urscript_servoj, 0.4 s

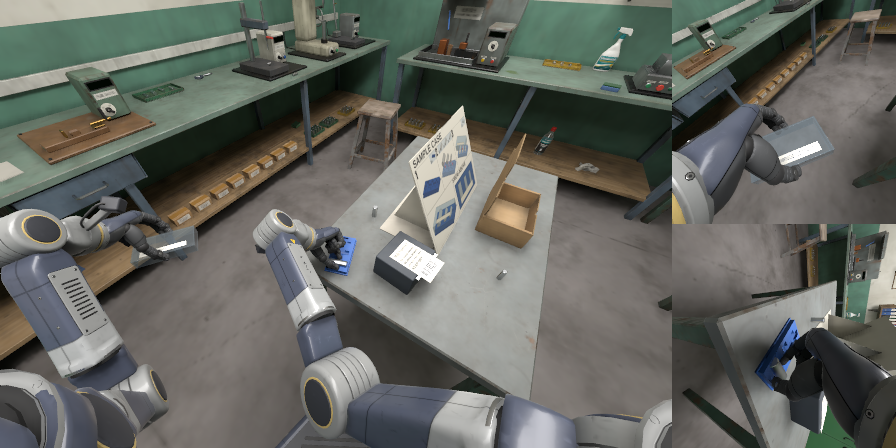R joints -60 54 40 51 -75 -92 25, 511 16 24, -23 -55 -80, 97 -22 -13, 13, tips 15 27 124, 15 65 125, 6 45 62, -10 43 56, -22 42 51. L joints 57 35 -15 104 36 -100 9, 461 418 142, 16 -33 -93, -91 -42 0, 61, tips 16 -8 124, 24 -84 125, 6 -84 125, -10 -43 55, -22 -42 51. Torso joints 553. Base. Camera 113 5 594, 69 2 -73, 3 -100 0
servoj([-1.0507, 0.9439, 0.6906, 0.8849, -1.3121, -1.5979, 0.4443]) # right
rq_move(221) # right
set_thumb([0.015, 0.027, 0.124]) # right
set_index([0.015, 0.065, 0.125]) # right
set_middle([0.006, 0.045, 0.062]) # right
set_ring([-0.010, 0.043, 0.056]) # right
set_little([-0.022, 0.042, 0.051]) # right
servoj([0.9939, 0.6109, -0.2605, 1.8158, 0.6359, -1.7468, 0.1614]) # left
rq_move(92) # left
set_thumb([0.016, -0.008, 0.124]) # left
set_index([0.024, -0.084, 0.125]) # left
set_middle([0.006, -0.084, 0.125]) # left
set_ring([-0.010, -0.043, 0.055]) # left
set_little([-0.022, -0.042, 0.051]) # left
set_torso([0.553])
set_base([0.000, 0.000, 0.0000])

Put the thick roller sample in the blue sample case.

servoj([-1.0525, 0.9488, 0.6874, 0.9010, -1.3125, -1.6085, 0.4273]) # right
rq_move(202) # right
set_thumb([0.015, 0.023, 0.124]) # right
set_index([0.015, 0.075, 0.126]) # right
set_middle([0.006, 0.045, 0.064]) # right
set_ring([-0.010, 0.042, 0.058]) # right
set_little([-0.022, 0.041, 0.052]) # right
rq_move(131) # left
set_thumb([0.016, -0.022, 0.123]) # left
set_index([0.024, -0.077, 0.125]) # left
set_middle([0.006, -0.078, 0.124]) # left
set_ring([-0.010, -0.044, 0.055]) # left
set_little([-0.021, -0.041, 0.052]) # left
set_base([0.000, 0.000, 0.0001])
